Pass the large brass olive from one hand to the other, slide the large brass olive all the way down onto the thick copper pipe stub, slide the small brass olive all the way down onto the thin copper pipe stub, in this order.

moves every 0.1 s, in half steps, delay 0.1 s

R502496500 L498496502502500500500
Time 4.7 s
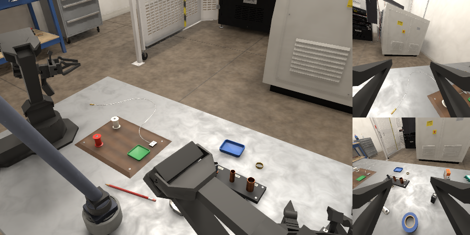C536 R555618335510535593599506487066 L402618509592510537538488408066

R503502512498498498500
R505510532494492497495
R505518554489488495500
R503524572487484493500
R506526582485482491496
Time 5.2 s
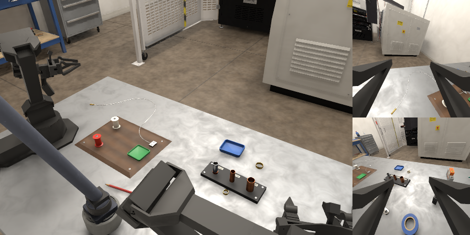C536 R555621341505541591600505492061 L402618509592510537538488408066

R510530598483480490500
R511538611479478492497
R514544625475476490500
R513550633473474489496
R516552637473474489500
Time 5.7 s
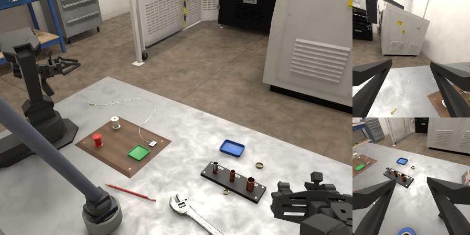C536 R556630362492555583600500509050 L402618509592510537538488408066

R514552639473474489496
R514550639473472489500
R514550641473472489497
R514548641473472489500
R512548640475470488497
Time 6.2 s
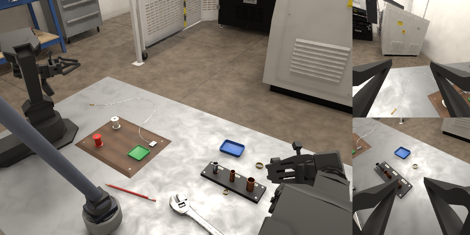C536 R558642388481572567596500528043 L402618509592510537538488408066

R511550634477470488500
R508554626479472488500
R506558602481478492500
R505562576487484493500
R507558548493490495500
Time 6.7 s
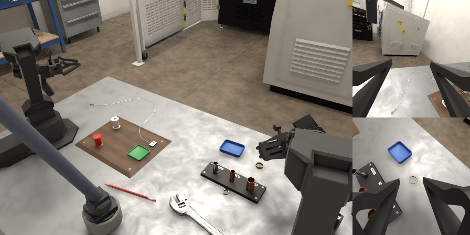C536 R559653408475582552591501542040 L402618509592510537538488408066

R507548527
R504530518
R503510514
R501498512504500500500
hold
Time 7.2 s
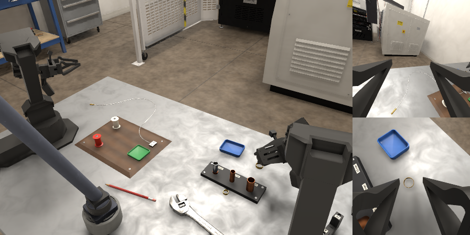C536 R560663412475584548589500545040 L402618509592510537538488408066

hold
hold
R499502506504500498500
R494516505504500496497
R492532503
R490540501
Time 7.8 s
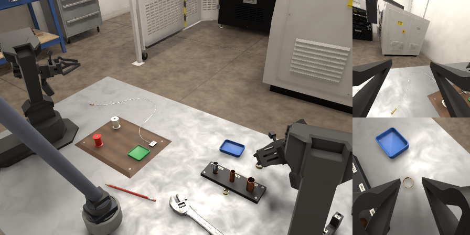C536 R560666412476584549589499546037 L402618509592510537538488408066

R492536503502500498500
R496526502
R498514504
R498504502502500500497
hold
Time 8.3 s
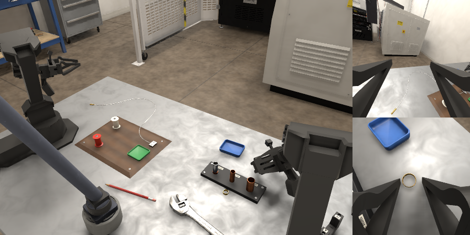C536 R559671412477584549589498546037 L402618509592510537538488408066

R500500502
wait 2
R499478508504500498500
R497460512508500497500
R497456514
R497458514
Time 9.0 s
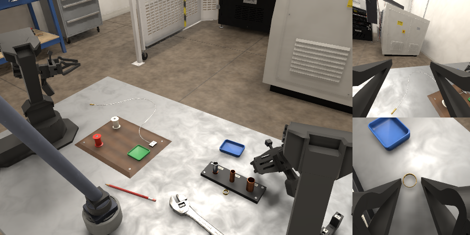C536 R558671412477584549589498546034 L402618509592510537538488408066

R501476510506500497500
R503496508504500498500
R505502506502502500500
R502506504
hold
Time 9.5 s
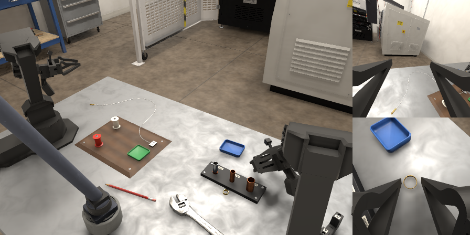C536 R558671412477584549589497546034 L402618509592510537538488408066

hold
R502498504
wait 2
R502498504502500498466 L517498492502506504500
R502494504 L538504482505512510500
R502476504 L569508465506520516500
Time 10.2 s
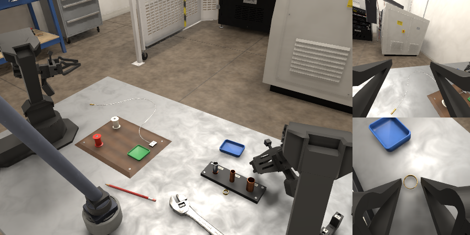C536 R558671412476584549589498546028 L403619509593511536537489408066

R503454506 L594514455506526522500
R493424515 L611516447506532523500
R479394530 L623518442509536525500
R457386552 L626518437509536527500
R434398567 L628518437511536527500
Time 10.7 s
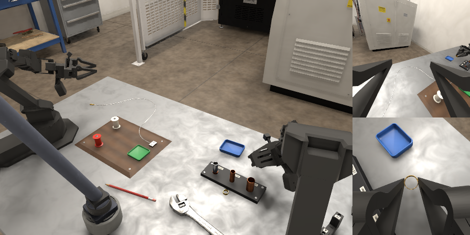C536 R555663414477585547590500544023 L425624498595528513515497401066

R416424581 L629512441513536527500
R404444590508494497500 L629510445513536525500
R399464594 L629512445509536527500
R397484593504494498500 L629512443509536527500
R397492593 L627512443511536527500
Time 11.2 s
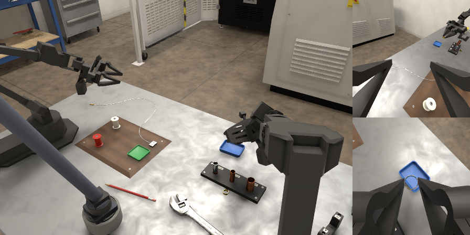C536 R537655429476584548589499545023 L449629485588547491489502401066

R401498592 L627512441511538525500
R410512583 L627512441511538525500
R424528570 L627512441511538525500
R441544556 L625512443513538525500
R458550546506498499500 L619510448512536523500
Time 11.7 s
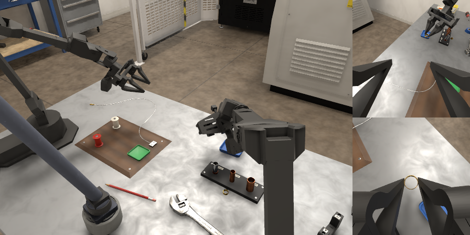C536 R521661442476585547588499547023 L471633474574562474466501406066

R473546535 L602508454510532519500
R484534526 L581502464507526513500
R492520521 L552496477507518507500
R494508517
L516488498
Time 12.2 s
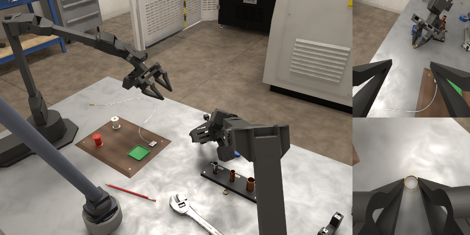C536 R517672447476584548588498547023 L487636466559573465449500414066

hold
hold
hold
R497494506502500502512
hold
hold
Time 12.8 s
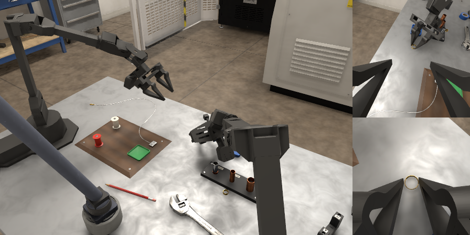C536 R516672447476584549588498547031 L487636466558573465448500414066

hold
R505486506504502500500
R509468505
R512444503
R518410498506502499500
R524378496506502503503 L516490494500500496496
R528354495509502507500 L531500485502502498500
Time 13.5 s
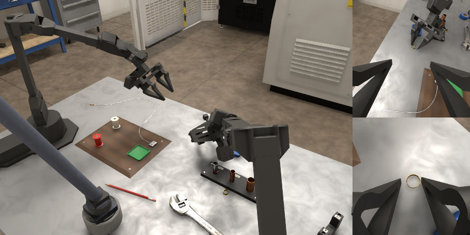C536 R516671446476585547588499547035 L487636466558573465448500414066

R531356491505500514506 L551512469502504500491
R535366485502500524500 L574526455504506500500
R538374480499500532506 L589538443504506502491
R542382478496502539500 L600546438504508502500
R544386474492502543505 L600550438504508502494
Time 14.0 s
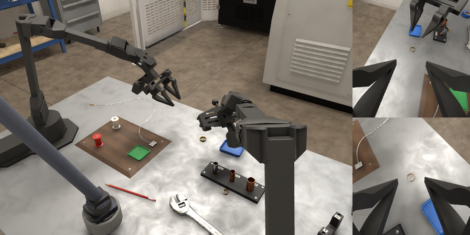C536 R523652441465583543587512547048 L498643459555575464446499416046

R543390472492502543500 L595554442506508499500
R543390468492500545506 L580556454
R541390468492500545500 L561558468504504498500
R541392468492500543505 L542552482
R539396468492500541500 L527542493
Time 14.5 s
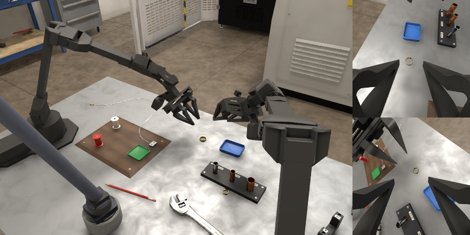C536 R532640434442574533580544542063 L512658449551578464442499418041

R535408470494500537503 L520524498
R530420475495500531500
R521438484498498522500
hold
hold
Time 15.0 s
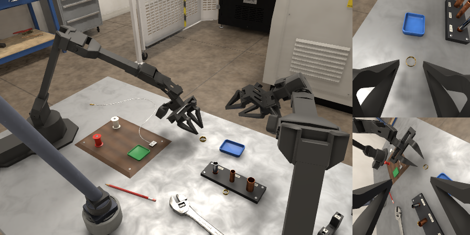C536 R538629429427562528568563538066 L514664449551578464442500418041

R498480502504500504500
hold
hold
hold
L516500494503500494500
L519516490505500491496
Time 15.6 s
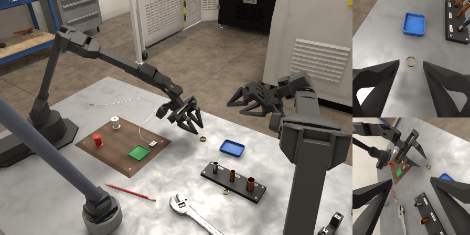C536 R538628429426561528567564538066 L514664449551578464442500418041

L521528488507500489500
L521532486505500489497
L515528492
L510524497
hold
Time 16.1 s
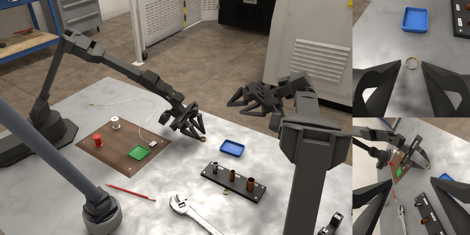C536 R538628429426561528567564538066 L516671447554577466442505419035

hold
hold
L510474497501500494500
L514452495501500492500
L516448494501500490500
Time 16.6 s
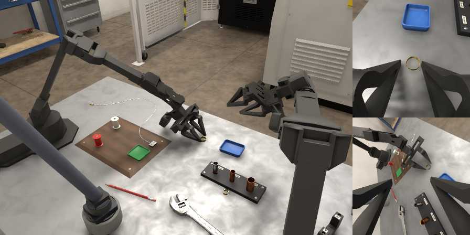C536 R538628429426561528567564538066 L517672447554577466442505418035

L516450494
L514468497501500492500
L510488501501500494500
L508494501500498496500
L506498501
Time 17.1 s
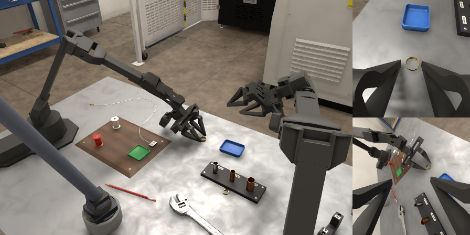C536 R538628429426561528567564538066 L517672447555577467442506418035

hold
L504498502500500498500
hold
hold
L502498502500500498465
hold
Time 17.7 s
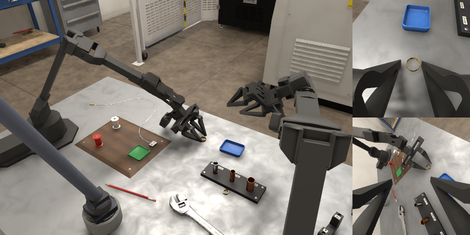C536 R538628429426561528567564538066 L517672447555577467443506418035

L502498502
hold
L503498506502498500500
hold
L503486506
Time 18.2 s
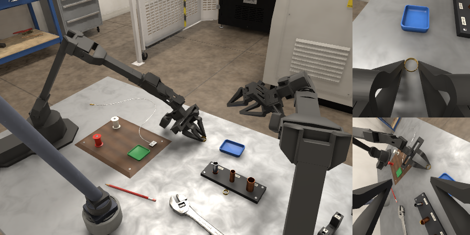C536 R538628429426561528567564538066 L517672447555576466443505418023

L503466506
L503438506504502498500
L502406504506504495500
L508380501509506493500
L514370499519510488500
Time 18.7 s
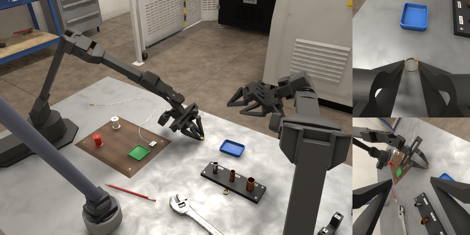C536 R538628429426561528567564538066 L515668447551579468442504418023

L514382495527516487500
L511402487537522486500
L511416485541524486500
L511422485543526486500
L511424487545526486500
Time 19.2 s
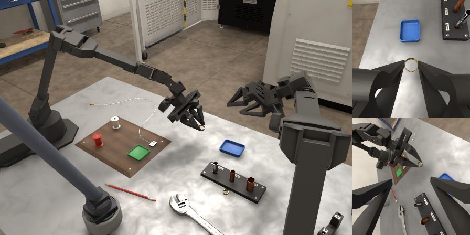C536 R538628429426561528567564538066 L515658446550584478434520428023

L509424489545526486500
L509424489545526486500
L509424487545526486500
L509424487545526486500
L509424487545526486500
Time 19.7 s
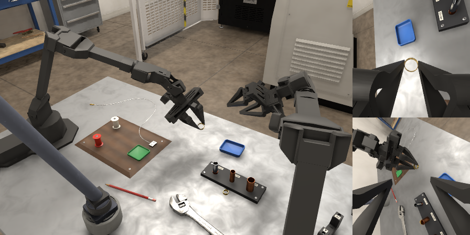C536 R538628429426561528567564538066 L515653443549587497422542453023

L509424487545526486500
L509422487543524486500
L509422487543524486500
L509422487543524488500
L509422487543526488500
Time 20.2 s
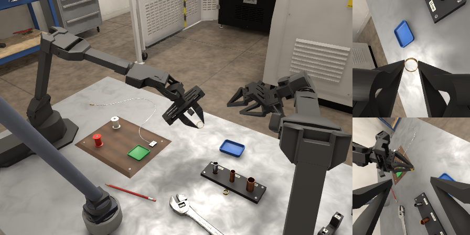C536 R538628429426561528567564538066 L514649441551585513418552479023

L509422485543526488500
L509424485543526486500
L507424485543526486500
L507424485543526486500
L505424485543526488500
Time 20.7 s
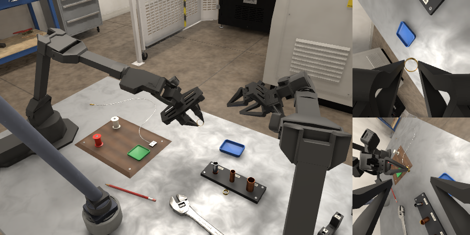C536 R538628429426561528567564538066 L514644439556578528418556510023

L503424488543524488500
L503426488543524488500
L501426486543526488500
L499430486543526490500
L499430486543526490500
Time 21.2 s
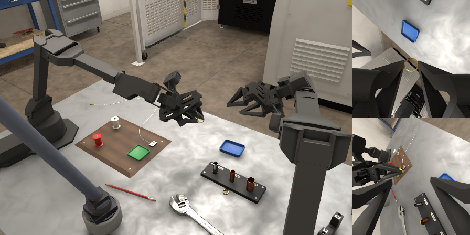C536 R538628429426561528567564538066 L515637436565565540424549543023

L499430486543524490500
L499430486543524488500
L499430486543524488500
R500476504502500504500 L499432486543526490500
R497466508501500510500 L499430486543526490500
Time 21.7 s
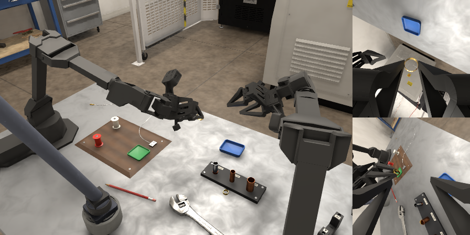C536 R538628429426561528567564538066 L515632433572552546433535566023

R495450515496502520500 L497430486543526490500
R494434519493502531500 L497430486543524490500
R492420521492502537500 L496430484543524490500
R490414521492500541500 L496432484543526490500
R484416518494498539500 L494432484541526488500
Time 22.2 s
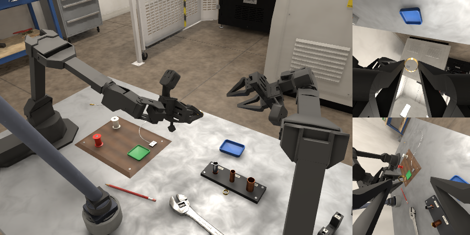C536 R537619432416548525553578532066 L515627430582535546448510585023

R473426511497498532500 L496432484539524488500
R464440502500498522500 L496434484535522489500
R459456496503498514500 L497438486529518491500
R461466492 L495444488521514492500
R471470493
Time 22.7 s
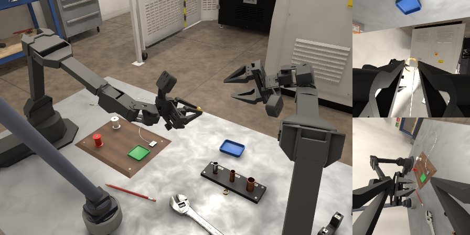C536 R531613433409535522540587528066 L514622428588523541460489591023

hold
L498460498499504492500
L498460498
hold
hold
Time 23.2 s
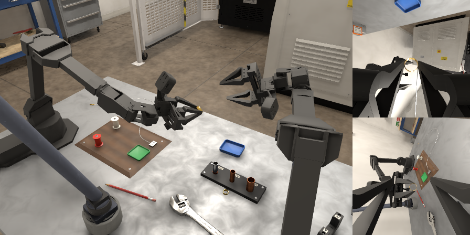C536 R530614433409535522540588527066 L514622427589522540462486592023

R480468484510500499492
R463480473512500499482
R438496464512498499500
R422506461510498499493
R422504463510498499500
R435498470
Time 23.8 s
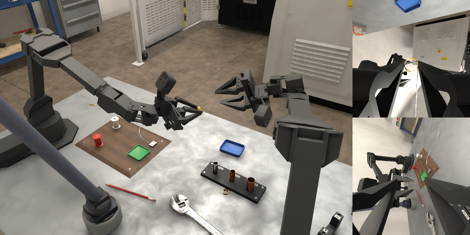C536 R522619428409535521540587529047 L514622427589522540463486592023

R460484480508500499500
hold
hold
hold
hold
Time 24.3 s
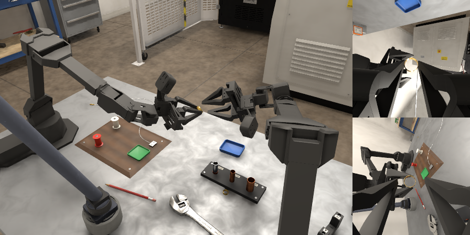C536 R515623425409535521540587530047 L514622427589522540463486592023

R492462497510504501500
R485462495512506503495
R477464492512508503500
R471466491510508503493
R471468491
R475470494
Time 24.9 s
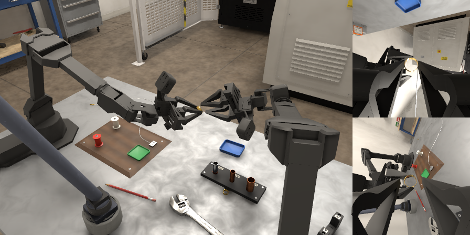C536 R513623424409534525540587529037 L514622427589522540463486592023

R483468496
hold
hold
hold
R496464498510500501463
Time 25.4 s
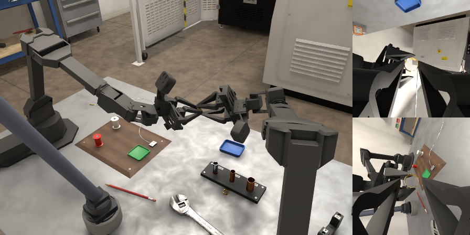C536 R511624424409533525540587529037 L514622427589522540463486592023

hold
hold
hold
R496464496
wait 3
L496462502497500492517
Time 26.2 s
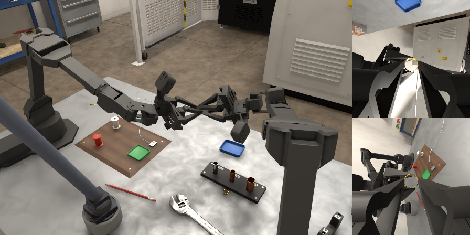C536 R511624424409533526540587530023 L514621427589522540463486592023

hold
hold
hold
R504460502 L494464503
R519452508508500499500 L490466503
R535446511512498497500 L482468506493498493500
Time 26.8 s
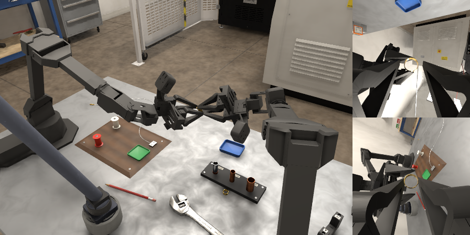C536 R511624424409533526540587530023 L514622427589522540463487592040

R553450509515494492500 L475466513487496493500
R560468496521488488500 L466466523479492494500
R556492478526480481500 L462466540469486495500
R549508463532476477500 L459468554459482496500
R544518453534472475500 L458468566453480497500
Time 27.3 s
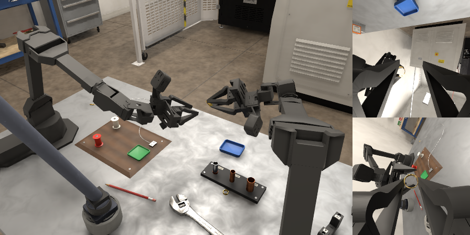C536 R520620423410537523543580542023 L509622431587526541458496591040

R541520448534472475500 L457470573451478497500
R540518442535472472500 L457472573451478497500
R540512442537472472500 L457474571451478497500
R540506440537472472500 L457474569449478497500
R540506442537472472500 L457476569449478497500
